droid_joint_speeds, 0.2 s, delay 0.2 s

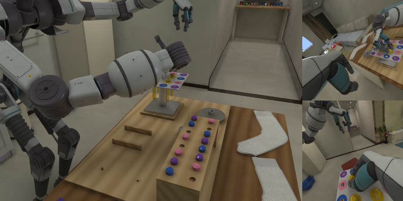R joints 93 12 -58 73 109 -80 -4, 677 194 196, -71 22 -67, 29 96 0, 5, tips 22 41 153, 23 78 156, 9 55 81. L joints 83 78 -32 105 90 -77 -2, 672 483 346, 1 0 -100, -91 42 -1, 17, tips 22 -32 153, 23 -85 155, 9 -54 93. Torso joints 411. Base. Camera 1095 -751 571, -39 80 -45, 90 44 -1

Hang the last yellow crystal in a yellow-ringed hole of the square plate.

[0.08, -0.01, 0.05, 0.02, 0.03, -0.05, 0.09, 0.93, -0.001, -0.008, 0.001, 0.000, 0.006, 0.001, 0.000, 0.000, 0.000, 0.00, 0.00, 0.00, 0.00, 0.00, 0.00, 0.00, 0.86, 0.000, 0.000, 0.000, 0.000, 0.000, 0.000, 0.000, 0.000, 0.000, 0.000, 0.000, 0.000, 0.00]
